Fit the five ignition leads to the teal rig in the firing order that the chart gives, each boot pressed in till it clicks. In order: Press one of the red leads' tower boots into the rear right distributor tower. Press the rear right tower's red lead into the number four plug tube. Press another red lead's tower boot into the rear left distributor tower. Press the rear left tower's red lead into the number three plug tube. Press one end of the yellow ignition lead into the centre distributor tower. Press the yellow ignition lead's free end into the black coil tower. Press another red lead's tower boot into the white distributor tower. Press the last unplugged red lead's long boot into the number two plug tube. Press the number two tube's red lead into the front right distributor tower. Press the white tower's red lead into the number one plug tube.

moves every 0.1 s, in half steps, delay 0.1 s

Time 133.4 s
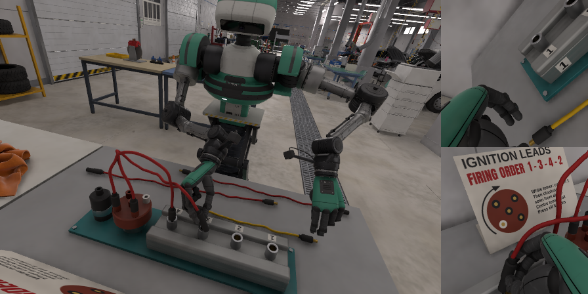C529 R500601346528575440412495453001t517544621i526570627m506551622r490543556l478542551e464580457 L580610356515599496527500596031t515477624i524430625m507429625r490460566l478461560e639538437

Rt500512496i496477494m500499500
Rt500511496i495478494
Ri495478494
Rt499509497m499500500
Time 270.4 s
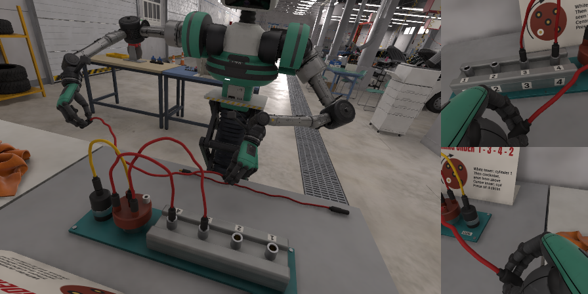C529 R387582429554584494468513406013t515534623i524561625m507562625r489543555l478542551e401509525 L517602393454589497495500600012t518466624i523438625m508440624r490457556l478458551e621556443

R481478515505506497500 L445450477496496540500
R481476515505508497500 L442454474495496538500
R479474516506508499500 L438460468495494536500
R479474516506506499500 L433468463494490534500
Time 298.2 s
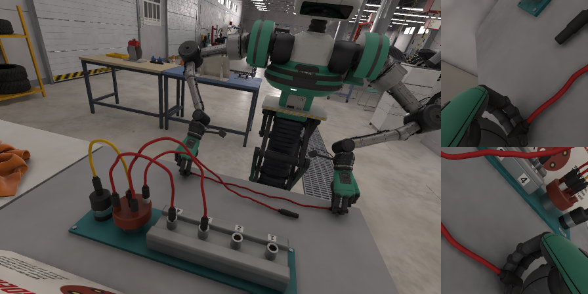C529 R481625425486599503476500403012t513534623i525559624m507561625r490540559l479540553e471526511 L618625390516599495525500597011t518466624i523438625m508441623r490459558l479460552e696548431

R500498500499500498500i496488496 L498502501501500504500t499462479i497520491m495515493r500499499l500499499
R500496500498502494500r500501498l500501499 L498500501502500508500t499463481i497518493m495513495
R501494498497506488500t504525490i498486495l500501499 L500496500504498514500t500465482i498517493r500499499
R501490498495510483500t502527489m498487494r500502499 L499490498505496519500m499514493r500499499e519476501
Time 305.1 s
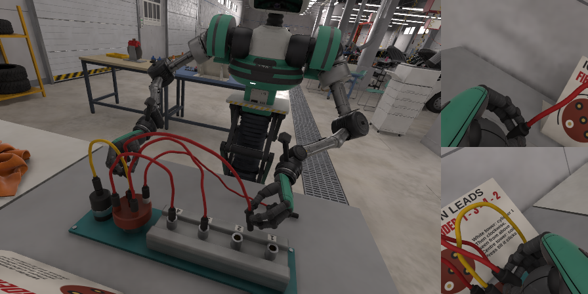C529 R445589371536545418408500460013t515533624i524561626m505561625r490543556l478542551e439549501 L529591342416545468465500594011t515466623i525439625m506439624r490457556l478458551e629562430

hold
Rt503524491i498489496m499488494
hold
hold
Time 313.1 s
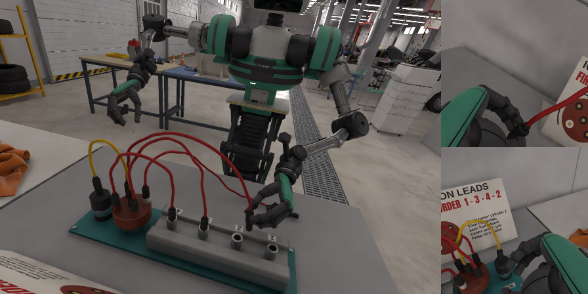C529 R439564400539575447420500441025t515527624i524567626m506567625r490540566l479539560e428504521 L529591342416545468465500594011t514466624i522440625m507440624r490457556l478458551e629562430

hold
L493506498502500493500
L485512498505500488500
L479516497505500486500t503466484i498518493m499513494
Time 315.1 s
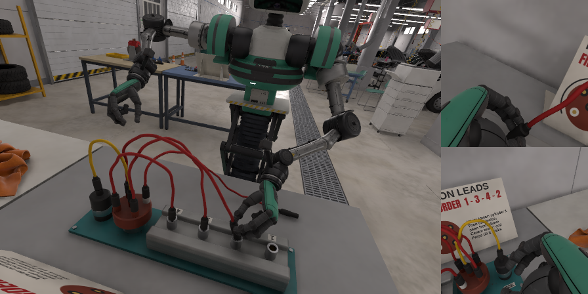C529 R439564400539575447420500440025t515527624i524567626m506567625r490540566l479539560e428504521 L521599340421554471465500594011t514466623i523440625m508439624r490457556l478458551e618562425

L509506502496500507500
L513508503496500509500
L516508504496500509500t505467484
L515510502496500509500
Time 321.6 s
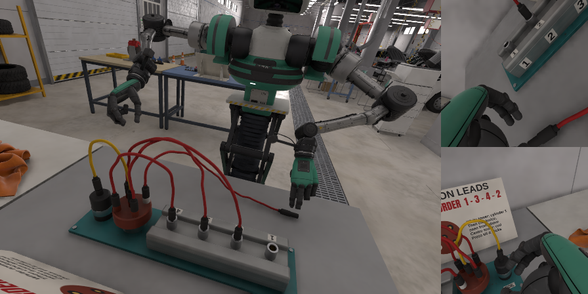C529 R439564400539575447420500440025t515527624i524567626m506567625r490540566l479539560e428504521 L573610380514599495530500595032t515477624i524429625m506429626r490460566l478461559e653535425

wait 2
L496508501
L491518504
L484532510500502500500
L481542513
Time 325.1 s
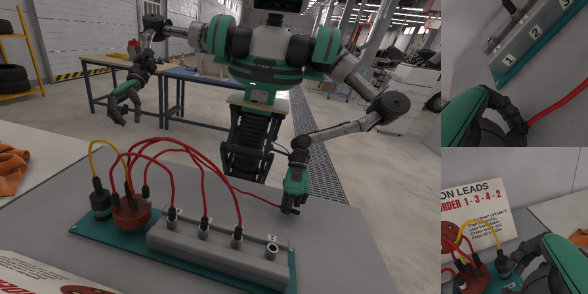C529 R439565400539575447420500440025t515527624i524567626m506567625r490540566l479539560e428504521 L569620382506600497531501595012t516466623i523439625m510439624r490459557l478459552e650540425

L498444478510492532500t504466482i498517493m496520490r500498499
L499454471509490535500t502472488i499514495m499515493
L498462469509490535500t502473488
L498466468509490535500m498515493
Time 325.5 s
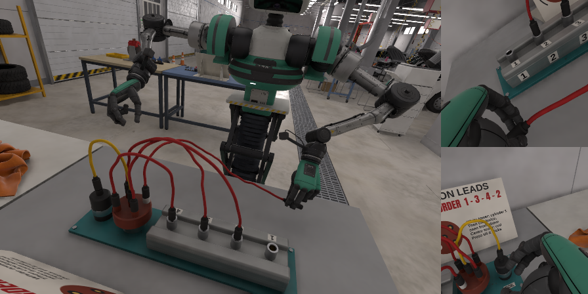C529 R439564400539575447420500440025t515527624i524567626m506567625r490540566l479539560e428504521 L568609377483599504526501597012t517466624i523438625m507439625r490457556l478458551e657533428

L495466466507488537500i499513495
L498466468507488537500
L498466469505488536500
L498466468505488536500
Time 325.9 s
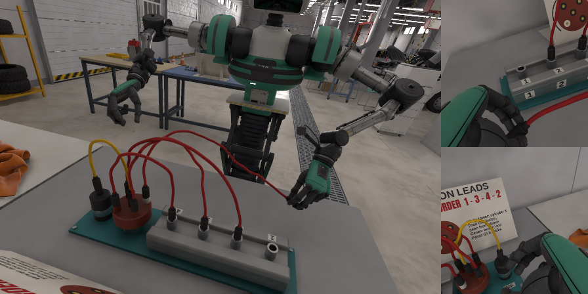C529 R439564400539575447420500440025t515527624i524567626m506567625r490540566l479539560e428504521 L566602371459591507518500598012t517466623i524438625m505439625r490457556l478458551e661530430

L496470468505488536500
L492470459503486534500t501472488
L486472454501484535500
L477476442500480533500
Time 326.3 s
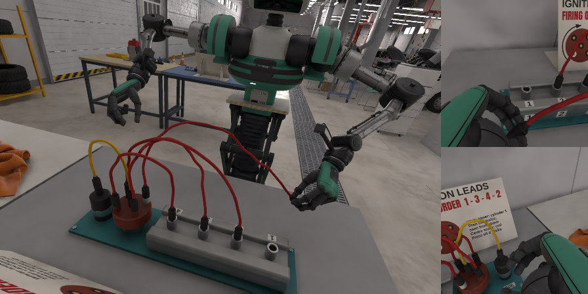C529 R439564400539575447420500440025t515527624i524567626m506567625r490540566l479539560e428504521 L564595363437577505508501600012t516466624i524438625m505439625r490457556l478458551e662529431

L471480433500478533500t502470486i498514495
L464482425498478532500e459552484
L464488423497476530500t503466483i498516494m500518491e451558486
L467496426497480528500t504463480i497518492m500520489
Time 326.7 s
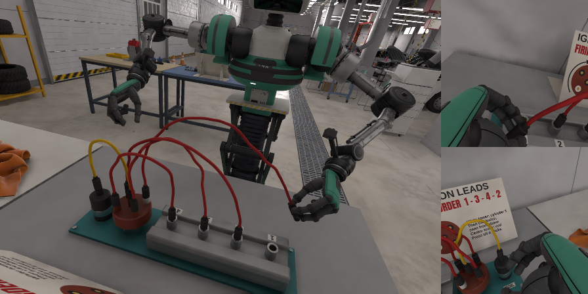C529 R439564400539575447420500440025t515527624i524567626m506567625r490540566l479539560e428504521 L557590348421561494493501600012t515466624i524438625m505439625r490457556l478458551e656537429

L471506437496484526500t504461478i497519492m499521488
L480510455497490519500t504461479
L489512472497494513500
Lt504464481i496516494m496521489
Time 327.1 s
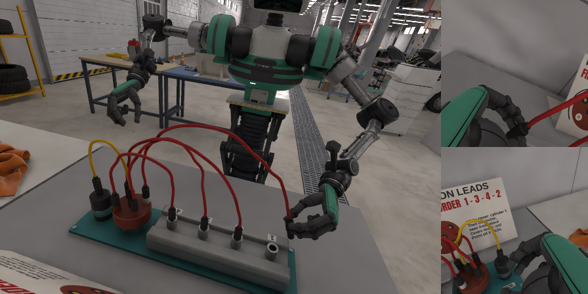C529 R439565400539575447420500440025t515527624i524567626m506567625r490540566l479539560e428504521 L552591336413547486484500599012t515466623i525440624m510439625r490457556l478458551e646547427

L499502496t503470486i496510496m495518491
L500498500500498500500t504474489i497508497m496516492
Lt504475490i498509497m499515493
Lt504474489i499511496
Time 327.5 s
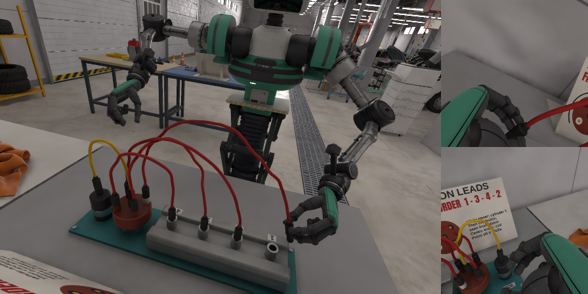C529 R439564400539575447420500440025t515527624i524567626m506567625r490540566l479539560e428504521 L551591335412545485483500599012t514466623i523438625m505438625r490457556l478458551e644549427

L500500500t503473488i498513495m500516492
hold
hold
hold
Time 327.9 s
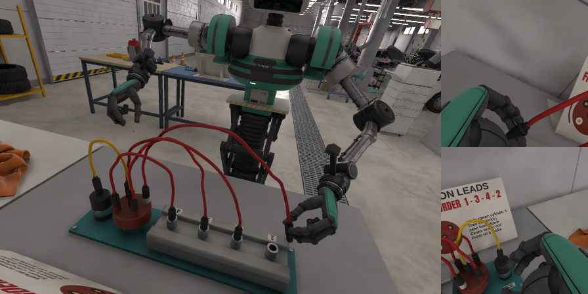C529 R439564400539575447420500440025t515527624i524567626m506567625r490540566l479539560e428504521 L551591335412545485483500599012t515466623i523439625m507439625r490457556l478458551e644550427

hold
hold
hold
hold
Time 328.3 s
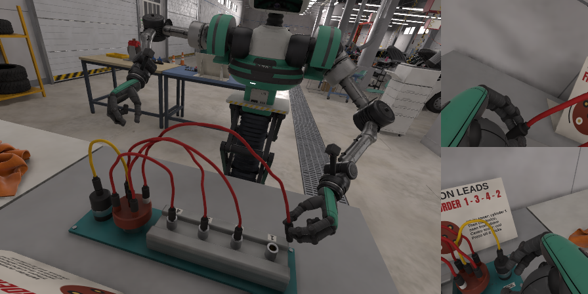C529 R439564400539575447420500440025t515527624i524567626m506567625r490540566l479539560e428504521 L551591335412546485483500599012t515466623i523439625m507439625r490457556l478458551e644550427

hold
L494504500
L487508499
L477512500
L473516499t504472488m498517492
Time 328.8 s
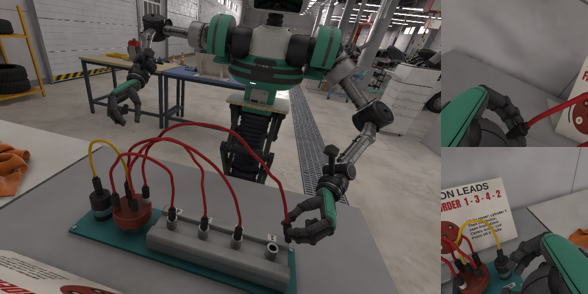C529 R439564400539575447420500440025t515527624i524567626m506567625r490540566l479539560e428504521 L550592335412545485483500599012t515466623i523439625m507439625r490457556l478458551e643551427

L475516498
L483514498
L489510499
L494506500
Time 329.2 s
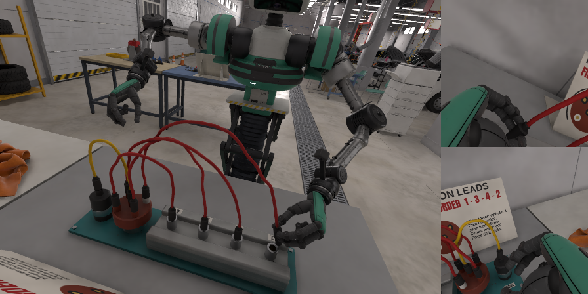C529 R439565400539575447420500440025t515527624i524567626m506567625r490540566l479539560e428504521 L545595335412545485483500599012t515466624i523439625m507439625r490457556l478458551e638554427

L492504500
L489506499
L487506497
L487506497
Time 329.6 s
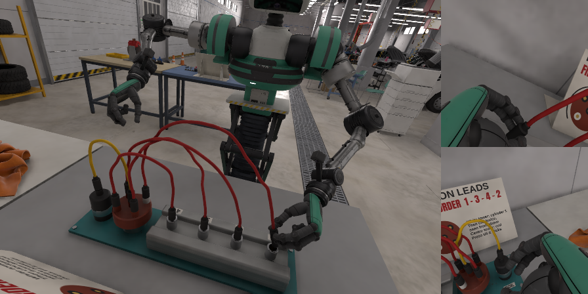C529 R439564400539575447420500440025t515527624i524567626m506567625r490540566l479539560e428504521 L543597335412545485483500599012t515466624i523439625m507439625r490457556l478458551e636555427

L489506499
L493506498t504470486m498517491
L492506500t504466483i498515494m498519489
L491508504t505463481i498517493m499521489
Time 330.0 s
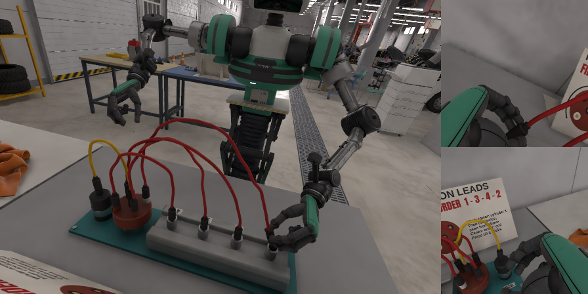C529 R439564400539575447420500440025t515527624i524567626m506567625r490540566l479539560e428504521 L541598334412545484483501598012t515466624i523438625m506439624r490457556l478458551e634556426

L495508505t506461479i498519493
L499508502i497519492m503520490
L500506500i496518493m499521489
L500506502
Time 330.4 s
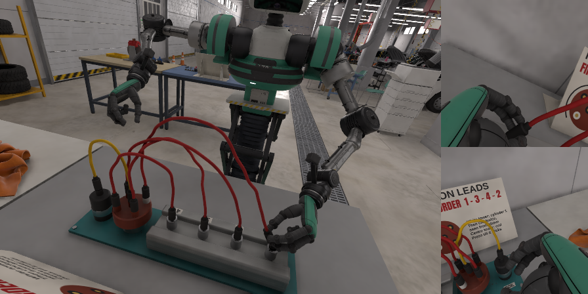C529 R439564400539575447420500440025t515527624i524567626m506567625r490540566l479539560e428504521 L541598334412546484483501598012t516466623i525439625m505439624r490457556l478458551e633556426

L507510504
L514512507t505462479i497519491
L518514508
L522516507
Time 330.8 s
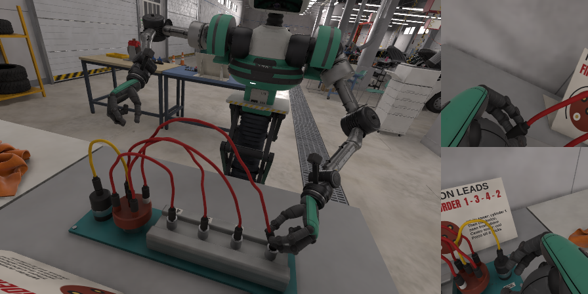C529 R439565400539575447420500440025t515527624i524567626m506567625r490540566l479539560e428504521 L542598334412545484483501599011t516466623i523438625m502439624r490457556l478458551e634556426

L524518506
L525520508t503463480i498521491
L517522508
L506522507t499465481i497523491
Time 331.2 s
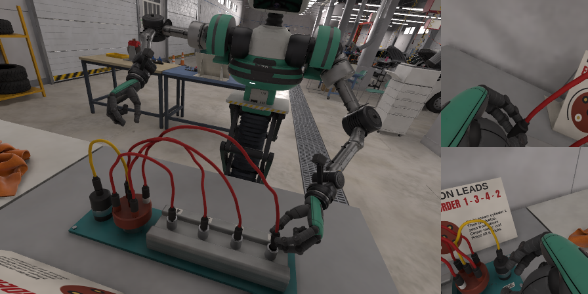C529 R438565400539575447420500440025t515527624i524567626m506567625r490540566l479539560e428504521 L545598334412544484483502598010t519464623i523436625m502440624r490457556l478458551e636556427

L501528506
L501532506
L501538506t502463479m503518491
L504540507
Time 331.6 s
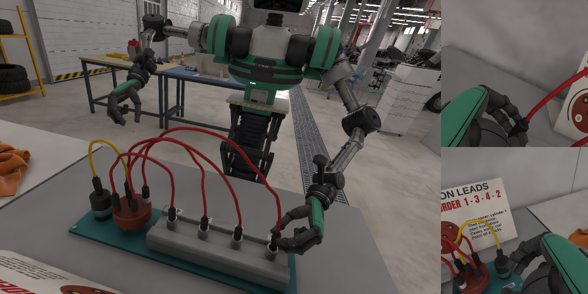C529 R439564400539575447420500440025t515527624i524567626m506567625r490540566l479539560e428504521 L545598334412544484483502598010t520463623i522435625m502440624r490457556l478458551e635556427

hold
hold
L503528514
Lt496470482
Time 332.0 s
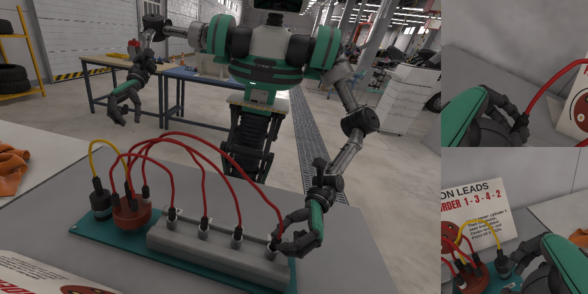C529 R439565400539575447420500440025t515527624i524567626m506567625r490540566l479539560e428504521 L545600333412544483483502598006t525458621i522431626m500441623r490457556l478458551e634557427

hold
hold
L501526512
hold
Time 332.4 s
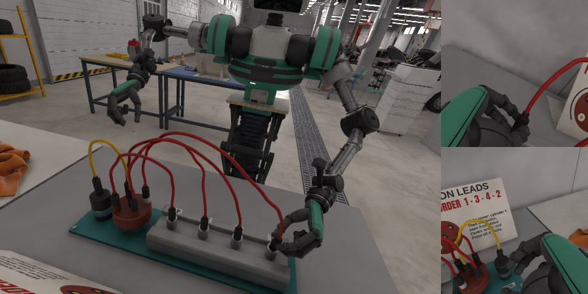C529 R439565400539575447420500440025t515527624i524567626m506567625r490540566l479539560e428504521 L545600333412544483483502598006t527457621i522431626m500441623r490457556l478458551e635557427

L500512508
L500502508t492477486i499531488
L500498506
L499494504
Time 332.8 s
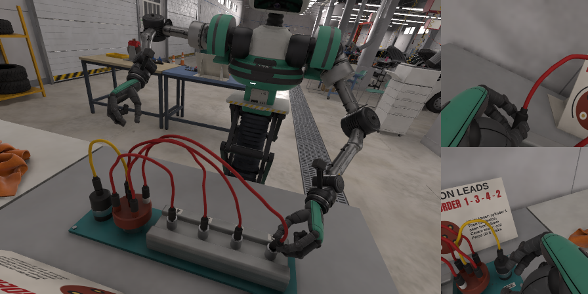C529 R439565400539575447420500440025t515527624i524567626m506567625r490540566l479539560e428504521 L546601333412545484482501598002t529453619i522429626m500442624r490457556l478458551e635556427

L499492502
L496490499
Lt492473485i496529489
L498496499
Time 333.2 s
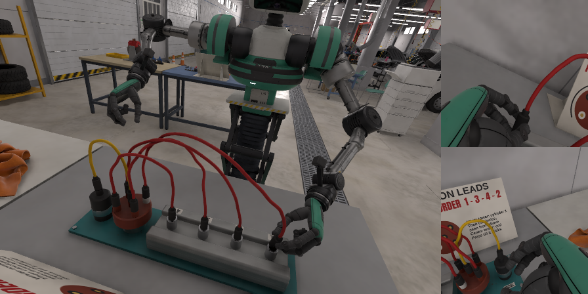C529 R439564400539575447420500440025t515527624i524567626m506567625r490540566l479539560e428504521 L545600334412545484483500598004t528456620i524430626m500443624r490457556l478458551e636555427

hold
Lt491476486i501530489
Li502531488m504511493
hold
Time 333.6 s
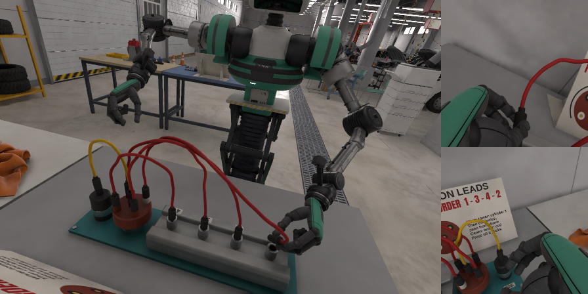C529 R439564400539575447420500440025t515527624i524567626m506567625r490540566l479539560e428504521 L545599334412546484483500598000t531452618i517430626m501448622r490457556l478458551e636555426

Lt487480489i506531488m503507496
Lt489478487i506528490m501509495
hold
hold
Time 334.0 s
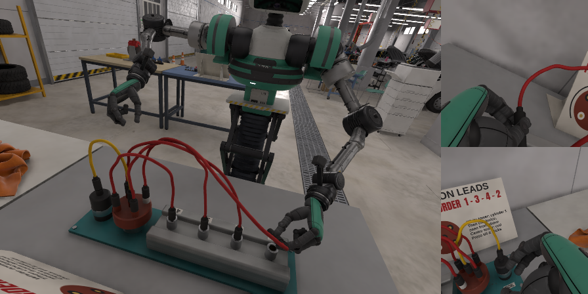C529 R439564400539575447420500440025t515527624i524567626m506567625r490540566l479539560e428504521 L545599334412545485483500599000t535450617i516433626m505451620r490457556l478458551e636555426

Lt484478489i498528490m499506497
Lt488483492i495528491m500497503
Lt499488495i494526492m500493505
Lt504494498i495523494m500491505
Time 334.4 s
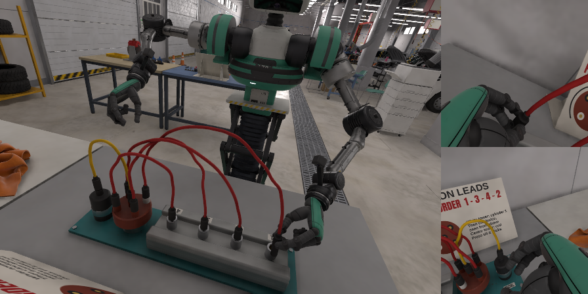C529 R439564400539575447420500440025t515527624i524567626m506567625r490540566l479539560e428504521 L545599334412545484483500599000t521453620i526428627m505457617r490457556l478458551e636555426

Lt502498499i496520495m500492504
Lt501498499i497517496
Lt500498499i498514496m501493503
Lt501494497i498515496m501494503
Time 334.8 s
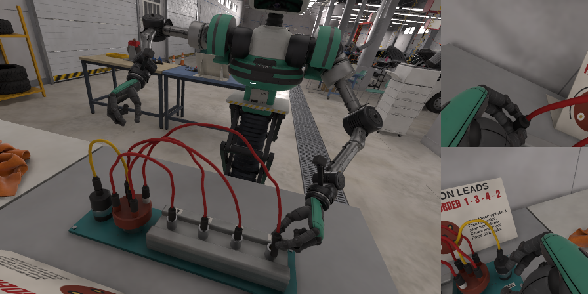C529 R439564400539575447420500440025t515527624i524567626m506567625r490540566l479539560e428504521 L545599333412545484483501598001t520458622i524430627m505453619r490457556l478458551e636555426

Lt504488496i497516496m500496503
Lt507482492i496519495m500498502
L500498500t509478489i496521494m500500501
Lt508481490
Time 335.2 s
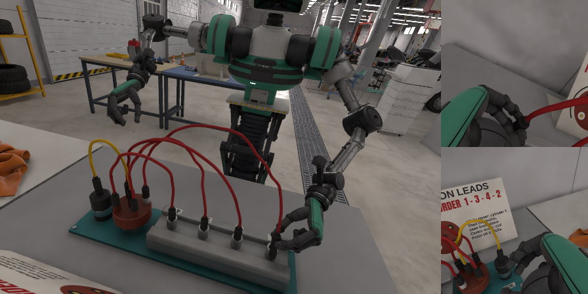C529 R439564400539575447420500440025t515527624i524567626m506567625r490540566l479539560e428504521 L545599334412545484483500598001t520458622i524430627m505453620r490457556l478458551e636555426

Lt505485493i497520494m500498501
Lt504489495i497519495m500497501
Lt502492497i498517496m500496502
Lt501494498i498516496m500495503
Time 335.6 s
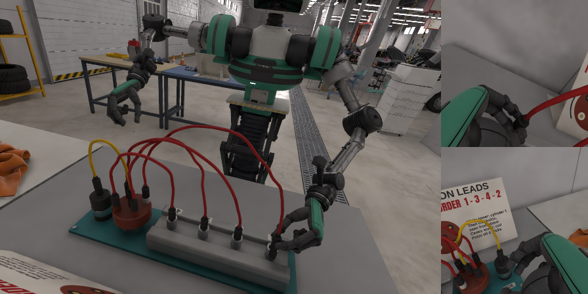C529 R439565400539575447420500440025t515527624i524567626m506567625r490540566l479539560e428504521 L545599333412545484483500598001t521457622i524430627m505453620r490457556l478458551e635555426

Lt501495498i498515496m500494503
hold
hold
Lt503491496i498515496
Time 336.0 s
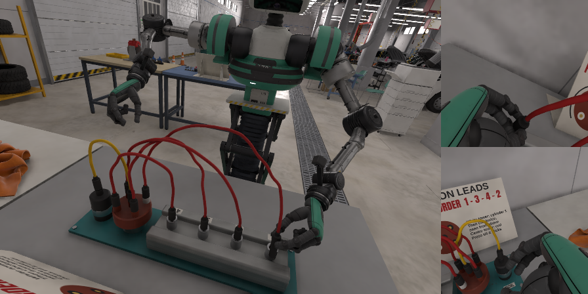C529 R439564400539575447420500440025t515527624i524567626m506567625r490540566l479539560e428504521 L545599334412545484483500598002t520459622i524430627m505453620r490457556l478458551e636555426

Lt505487494i498517495m501496502
Lt505486494i497518495
Lt506485493i497519494m500497501
Lm500498501
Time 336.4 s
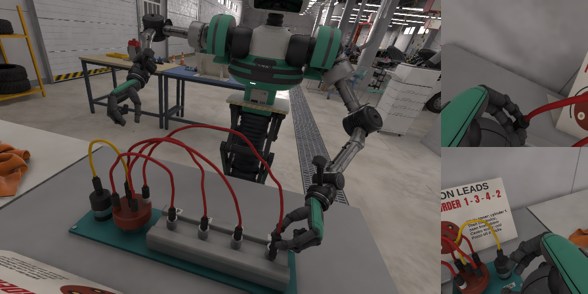C529 R439564400539575447420500440025t515527624i524567626m506567625r490540566l479539560e428504521 L545599334412545484483500598001t521458622i524430627m506452620r490457556l478458551e636555426

hold
Lt506484492i497520494
hold
hold
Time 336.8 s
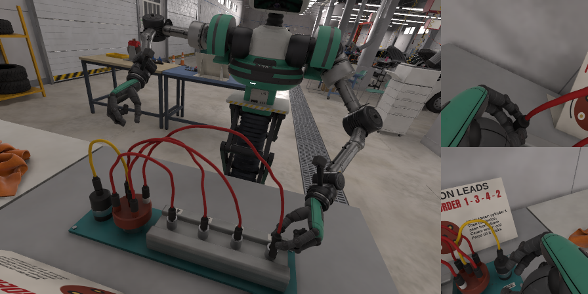C529 R439565400539575447420500440025t515527624i524567626m506567625r490540566l479539560e428504521 L545599333412545484483500598001t521458622i524430627m505452619r490457556l478458551e636555426

hold
hold
Lt505485493
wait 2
L500496502t505486494i497520495m500498502
L500492502
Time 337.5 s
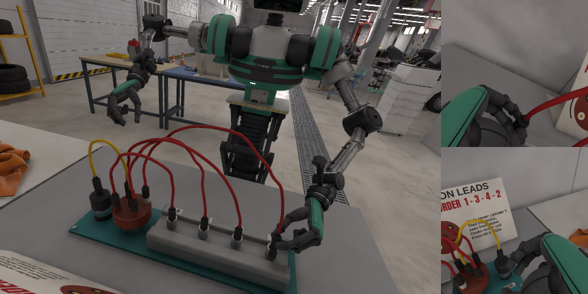C529 R439565400539575447420500440025t515527624i524567626m506567625r490540566l479539560e428504521 L545599334412545484483500598001t521457622i524430627m505452620r490457556l478458551e635555426

L500490500
L498490500501500496500t503488495i497519495m500497502
L499490502503500489500t502491496i498517495m500495502
L499488504504500483500t501493497i498516496m500494503e515470480
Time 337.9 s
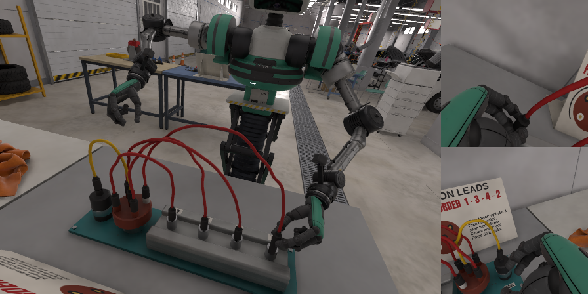C529 R439564400539575447420500440025t515527624i524567626m506567625r490540566l479539560e428504521 L545598334413546485483500598001t522458622i524430627m505453620r490457556l478458551e636554426

L502490508504500476500t500494498e515466478
L501494510506500474500t501492497
L501496510504500476500t502490496i497516496m501495503
L500498508505500478500
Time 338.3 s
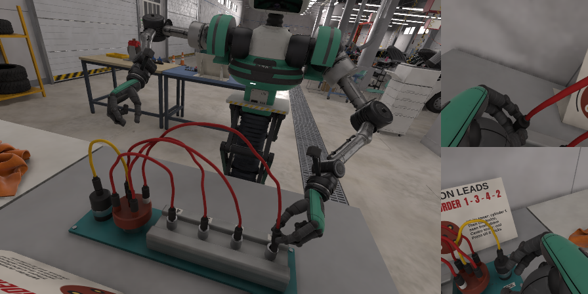C529 R439564400539575447420500440025t515527624i524567626m506567625r490540566l479539560e428504521 L545597335421560486483500598002t521459622i524430627m505453620r490457556l478458551e639549422

L500498506504502484500
Lt503489495i498517495m500496502
L500500500500500498500
hold
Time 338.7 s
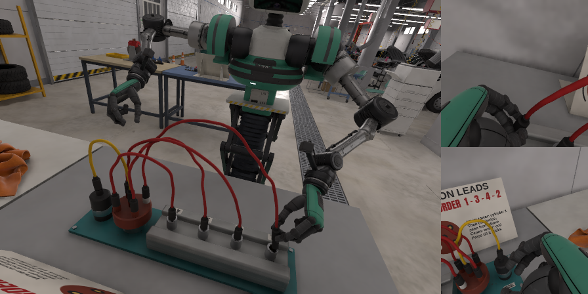C529 R439565400539575447420500440025t515527624i524567626m506567625r490540566l479539560e428504521 L545597336428568488483500599001t522458622i523430627m506453620r490457556l478458551e639546420

Lt504486494i498518495
Lt505483492i498519494m500497502
Li497520494
hold
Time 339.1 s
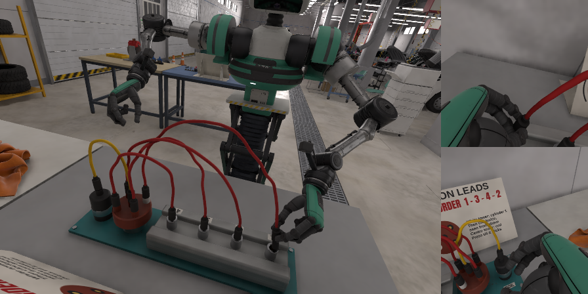C529 R439564400539575447420500440025t515527624i524567626m506567625r490540566l479539560e428504521 L545597336428568487483500599001t522458622i524430627m505453619r490457556l478458551e639546420

Lt504484493
hold
Lt503485493i499519495m500496503
Lt501486494
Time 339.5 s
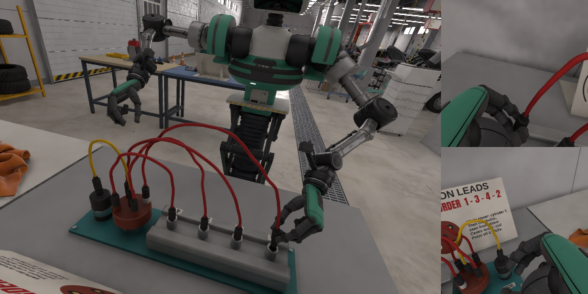C529 R439565400539575447420500440025t515527624i524567626m506567625r490540566l479539560e428504521 L545597336428568487483500599001t525457622i522430627m505453619r490457556l478458551e639546420

hold
Lt500489495i498518495m500496502
Lt499491496i498517496
hold
